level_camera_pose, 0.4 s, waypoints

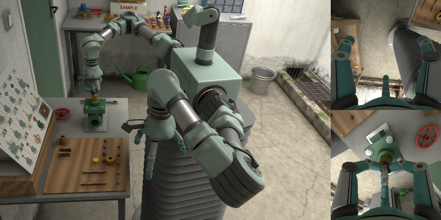R -288 784 1234, 0 100 0, -60 0 80, 17, tips 0 -19 133, 15 9 133, -12 4 129. L 26 601 627, 0 100 0, -73 0 68, 142, tips 0 82 147, 71 -41 147, -71 -41 147. Base. Camera 967, 5 57 82, 100 -9 0
R428696559500600500440500580017t500500500i500500500m500500500 L506650407500600500427500568142t500500500i500500500m500500500 B500500500

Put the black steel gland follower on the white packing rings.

R428694559500600500440500580000t500505496i495499497m508495494
